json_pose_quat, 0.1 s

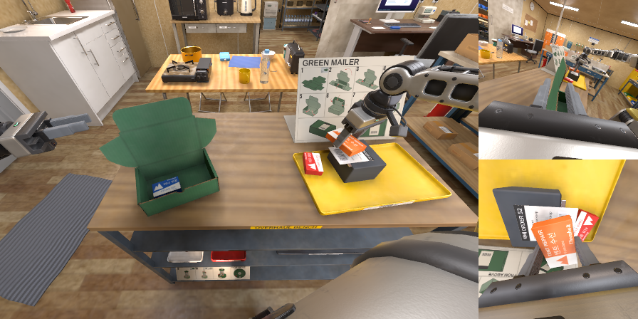R 375 -509 962, 19 1 -98, -2 100 0, 59. L 591 157 1079, 0 -100 0, -99 0 11, 30. Base. Head -24 47. Camera 113 -32 1337, 62 -28 -73, -41 -91 0
{"right": {"position": [0.375, -0.509, 0.962], "rotation": [0.096, -0.012, 0.995, 0.002], "gripper": 0.059}, "left": {"position": [0.591, 0.157, 1.079], "rotation": [0.525, 0.527, -0.474, 0.472], "gripper": 0.030}, "base": [0.000, 0.000, 0.000], "head": [-0.418, 0.819]}

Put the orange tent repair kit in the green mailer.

{"right": {"position": [0.391, -0.457, 0.959], "rotation": [0.096, -0.012, 0.995, 0.004], "gripper": 0.049}, "left": {"position": [0.591, 0.158, 1.079]}}
